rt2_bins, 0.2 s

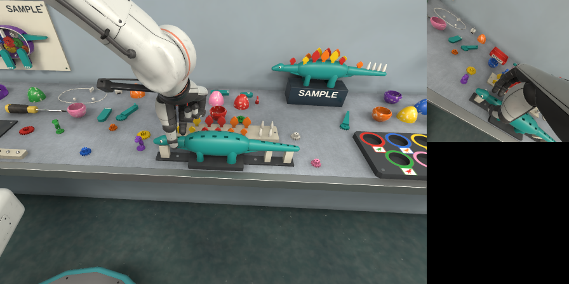R 342 -434 82, -1 0 -100, 99 -15 -1, 36, tips 26 37 176, 35 94 178, 10 94 178, -14 59 84, -32 59 75. Base. Camera -174 -465 491, 75 -10 -65, -12 -99 1

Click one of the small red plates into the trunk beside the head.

0 128 128 146 128 128 128 182 127 129 128 128 128 128 127 127 128 128 127 133 129 126 132 128 128 128
